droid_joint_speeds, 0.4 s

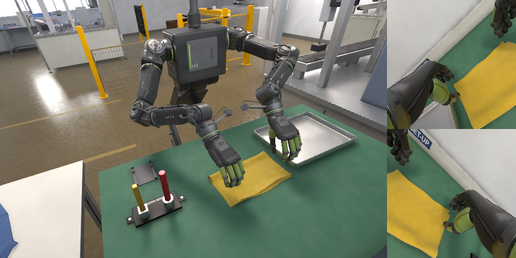R joints 50 30 -40 84 33 -65 24, 646 -192 76, 17 2 -99, 97 16 17, 42, tips 15 19 125, 21 75 125, 4 75 125, -13 76 122, -28 78 109. L joints 82 16 -94 76 40 -57 69, 644 11 76, 18 -3 -98, -97 14 -18, 42, tips 15 -19 125, 21 -75 126, 4 -75 125, -13 -76 121, -28 -77 110. Torso joints 385. Base. Camera 1005 -453 571, -76 31 -57, 42 90 -7

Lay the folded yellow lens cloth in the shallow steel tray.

[-0.22, 0.14, -0.01, 0.37, 0.08, -0.33, 0.15, 0.56, 0.000, 0.000, 0.000, 0.000, 0.000, 0.000, 0.000, 0.000, 0.000, 0.000, 0.000, 0.000, 0.000, 0.000, 0.000, -0.11, 0.09, 0.01, 0.36, 0.12, -0.30, 0.09, 0.56, 0.000, 0.000, 0.000, 0.000, 0.000, 0.000, 0.000, 0.000, 0.000, 0.000, 0.000, 0.000, 0.000, 0.000, 0.000, 0.000, 0.000, 0.000, 0.000]
